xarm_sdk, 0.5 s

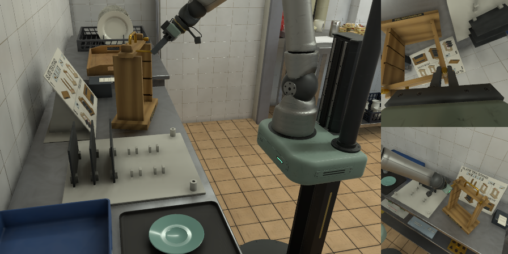R 469 -330 326, 70 -10 -71, 31 94 17, 14. Base. Camera 671 949 650, -24 -86 -45, -97 25 2
arm.set_servo_cartesian([468.8, -330.1, 326.4, 166.4, 43.1, 152.5])
arm.set_gripper_position(111)
base.move(0.0, 0.0, 0.0)

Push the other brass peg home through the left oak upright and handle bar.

arm.set_servo_cartesian([481.6, -333.6, 327.0, 166.3, 43.2, 152.5])
arm.set_gripper_position(1)
base.move(-0.2, 0.0, 0.0)
